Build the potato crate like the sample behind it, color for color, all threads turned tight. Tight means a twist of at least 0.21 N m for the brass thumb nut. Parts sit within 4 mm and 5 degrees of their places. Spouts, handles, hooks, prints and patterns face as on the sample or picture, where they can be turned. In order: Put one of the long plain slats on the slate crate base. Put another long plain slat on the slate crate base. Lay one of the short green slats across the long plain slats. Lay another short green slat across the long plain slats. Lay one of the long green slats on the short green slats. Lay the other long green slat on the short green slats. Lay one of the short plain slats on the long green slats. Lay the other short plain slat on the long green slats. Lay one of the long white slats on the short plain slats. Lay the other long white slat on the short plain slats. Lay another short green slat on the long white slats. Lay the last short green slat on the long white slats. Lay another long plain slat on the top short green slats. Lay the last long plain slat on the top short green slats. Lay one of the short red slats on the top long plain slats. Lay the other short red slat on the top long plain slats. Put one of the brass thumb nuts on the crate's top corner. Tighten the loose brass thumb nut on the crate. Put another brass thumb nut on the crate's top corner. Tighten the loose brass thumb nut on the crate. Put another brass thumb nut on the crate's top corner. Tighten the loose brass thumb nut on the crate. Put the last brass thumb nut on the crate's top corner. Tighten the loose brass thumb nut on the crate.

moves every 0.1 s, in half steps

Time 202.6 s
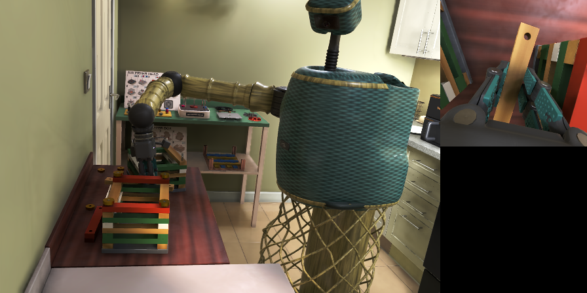C517 R449632569516598492489493401028e452564693

R486430527501536498500
R485434529501536498500
R484440532500536500500
R480446535502536501500e514480542
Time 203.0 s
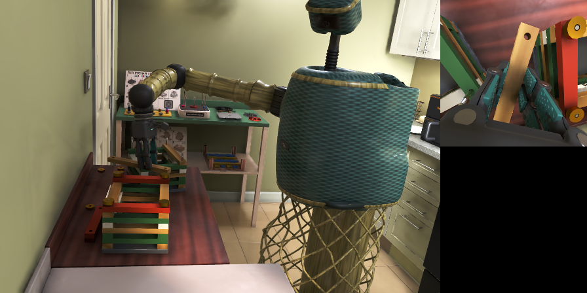C517 R446617576514598487462493408028e455556702

R479454539502536501500
R476462540500536500500
R474468546500536500500
R475474550500536500500
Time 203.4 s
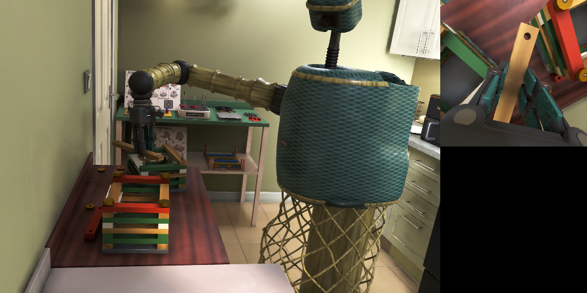C517 R440608585510598484438494422028e459553712

R471482553500536500500
R471488555500536500500
R470496557501534498500e525504548
R470500557502534501500e525510548
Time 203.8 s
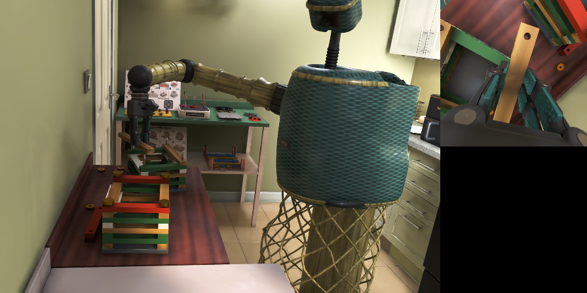C517 R434606598506598482419494441028e465552723

R472504552502528501500
R478504541502522501500
R485504529500516500500
R491502518500510500500
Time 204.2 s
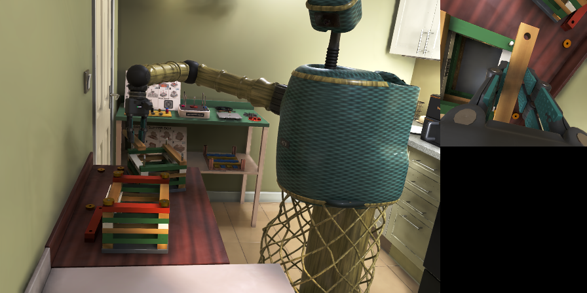C517 R429607607503598482410494457028e470554731

R496502511502506501500
R498500506502504501500
hold
R500498500
